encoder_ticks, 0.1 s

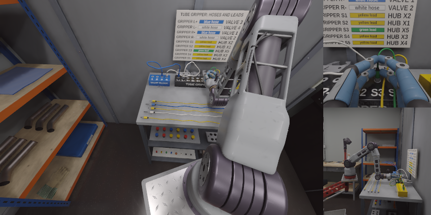R joints 40 51 123 -18 -88 90, 851 -371 93, 93 -37 7, -37 -93 3, 0, tips 18 -2 146, 18 7 146, -18 12 146, -18 -10 146. Torso joints 410. Camera 287 166 500, 64 -20 -74, -30 -95 0
2499,2631,3442,1842,1045,3073,0,18,-2,146,18,7,146,-18,12,146,-18,-10,146,410

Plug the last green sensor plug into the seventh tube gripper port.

2500,2631,3443,1841,1042,3072,13,18,-20,146,18,19,146,-18,20,146,-18,-20,146,410
